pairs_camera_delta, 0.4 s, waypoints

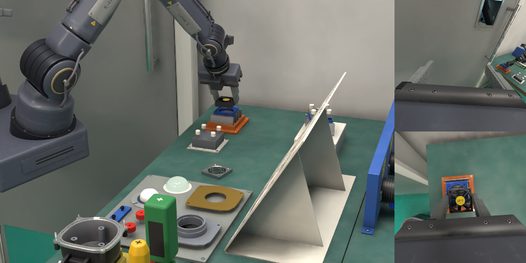R 82 -98 1875, 21 62 75, 93 12 -36, 50. L -584 -360 1965, 84 -4 54, 53 23 -82, 110. Base. Camera 1532, -2 -92 -39

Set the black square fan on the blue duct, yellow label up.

R: position x=-8 y=+8 z=+1 rotation rx=-0.1 ry=-0.1 rz=+0.3 grip=-8 | L: position x=+0 y=+0 z=+0 | base forward=+0 left=+0 turn_left=+0.0
